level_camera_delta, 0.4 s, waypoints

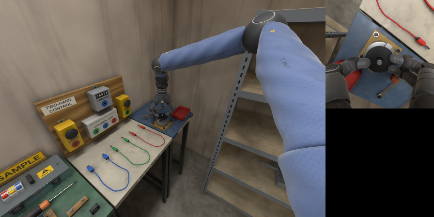R -5 507 727, 0 100 0, -100 0 4, 44, tips 0 -34 159, 15 33 160, -15 32 160. Base. Head -13 31. Camera 582, 0 53 85, 100 0 0

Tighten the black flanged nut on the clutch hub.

R500502501500420500501t500500500i500501500m500501500 B500501500 E501499
